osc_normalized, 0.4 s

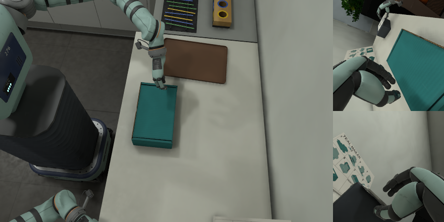R 478 -456 81, 78 -44 -44, 38 -22 90, 30, tips 13 18 105, 18 60 106, 4 61 105. L 590 91 153, 34 -7 -94, -2 100 -8, 13, tips 13 -26 104, 17 -52 105, 3 -52 106. Base. Camera 627 -389 941, -2 42 -91, 99 10 3

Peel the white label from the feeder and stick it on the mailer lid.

[0.000, 0.000, 0.000, 0.000, 0.000, 0.000, 0.57, -0.001, 0.039, 0.000, 0.000, -0.053, 0.000, 0.000, -0.037, 0.000, 0.000, 0.000, 0.000, 0.000, 0.000, 0.000, 0.67, 0.000, 0.000, 0.000, 0.000, 0.000, 0.000, 0.000, 0.000, 0.000, 0.000, 0.000, 0.000]
